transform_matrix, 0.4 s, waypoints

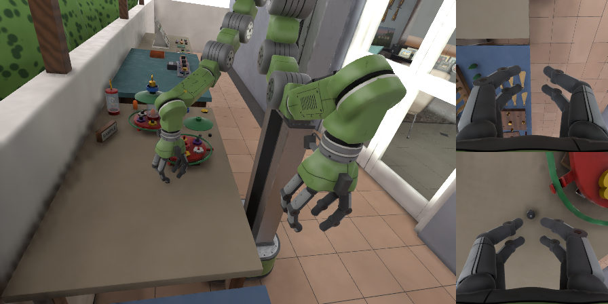R 391 247 50, 0 0 -100, -88 -48 0, 27, tips 18 -22 146, 18 22 147, -18 22 147, -18 -21 147. L 134 655 269, 0 0 -100, -100 3 0, 36, tips 18 26 146, 18 -26 146, -18 -26 146, -18 26 146. Base. Camera 390 944 611, -22 -81 -54, -97 18 13
right matrix: 0.484 -0.875 -0.003 0.391 -0.875 -0.484 0.003 0.247 -0.003 0.001 -1.000 0.050; gripper: 0.027; thumb: 0.018 -0.022 0.146; index: 0.018 0.022 0.147; middle: -0.018 0.022 0.147; ring: -0.018 -0.021 0.147
left matrix: -0.031 -1.000 -0.001 0.134 -1.000 0.031 -0.001 0.655 0.001 0.001 -1.000 0.269; gripper: 0.036; thumb: 0.018 0.026 0.146; index: 0.018 -0.026 0.146; middle: -0.018 -0.026 0.146; ring: -0.018 0.026 0.146
base: 0.000 0.000 0.000

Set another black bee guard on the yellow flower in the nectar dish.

right matrix: 0.484 -0.875 0.003 0.393 -0.875 -0.484 0.001 0.245 0.000 -0.003 -1.000 0.016; gripper: 0.026; thumb: 0.019 -0.020 0.146; index: 0.018 0.020 0.147; middle: -0.018 0.020 0.147; ring: -0.018 -0.020 0.147
left matrix: -0.031 -1.000 0.000 0.134 -1.000 0.031 -0.001 0.655 0.001 0.000 -1.000 0.269; gripper: 0.035; index: 0.018 -0.026 0.147; middle: -0.018 -0.026 0.147; ring: -0.018 0.026 0.147
